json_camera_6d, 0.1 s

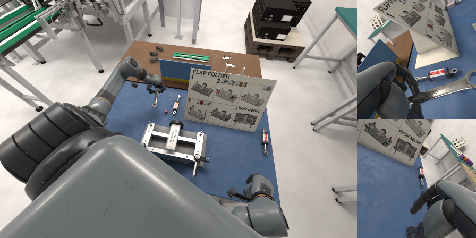R 275 269 558, 1 53 85, 65 -65 40, 12, tips 17 27 124, 25 66 125, 6 44 74, -13 40 67. L -126 -159 847, 3 55 84, -96 25 -13, 5, tips 17 -31 107, 25 -59 108, 6 -45 63, -14 -42 57. Base. Head 36 58. Camera 744, 0 -53 -85
{"right": {"position": [0.275, 0.269, 0.558], "rotation": [-0.761, -0.546, 0.349, 0.648, -0.648, 0.400], "gripper": 0.012, "thumb": [0.017, 0.027, 0.124], "index": [0.025, 0.066, 0.125], "middle": [0.006, 0.044, 0.074], "ring": [-0.013, 0.040, 0.067]}, "left": {"position": [-0.126, -0.159, 0.847], "rotation": [0.279, 0.800, -0.532, -0.960, 0.249, -0.128], "gripper": 0.005, "thumb": [0.017, -0.031, 0.107], "index": [0.025, -0.059, 0.108], "middle": [0.006, -0.045, 0.063], "ring": [-0.014, -0.042, 0.057]}, "base": [0.000, 0.000, 0.000], "head": [0.626, 1.012]}

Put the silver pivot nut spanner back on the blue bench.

{"right": {"position": [0.275, 0.269, 0.558], "rotation": [-0.761, -0.546, 0.349, 0.648, -0.647, 0.401], "gripper": 0.012, "thumb": [0.017, 0.027, 0.124], "index": [0.025, 0.066, 0.124], "middle": [0.006, 0.044, 0.074], "ring": [-0.013, 0.040, 0.066]}, "left": {"position": [-0.133, -0.156, 0.882], "rotation": [0.271, 0.806, -0.525, -0.962, 0.241, -0.126], "gripper": 0.000, "thumb": [0.018, -0.036, 0.105], "index": [0.025, -0.054, 0.106], "middle": [0.006, -0.045, 0.063], "ring": [-0.013, -0.042, 0.057]}, "base": [0.000, 0.000, 0.000], "head": [0.626, 1.012]}
